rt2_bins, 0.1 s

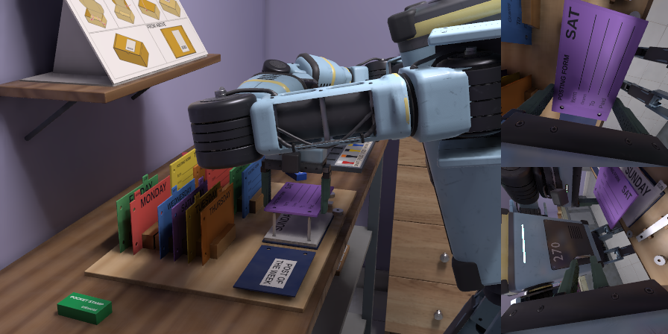R 336 -183 1052, -71 62 -32, 33 -11 -94, 22. L 336 34 933, -1 0 -100, -100 0 1, 104. Base. Camera 73 1080 1357, 31 -90 -31, -95 -32 0

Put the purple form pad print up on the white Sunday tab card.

0 128 128 128 128 128 128 203 128 128 127 128 128 128 36 128 128 128
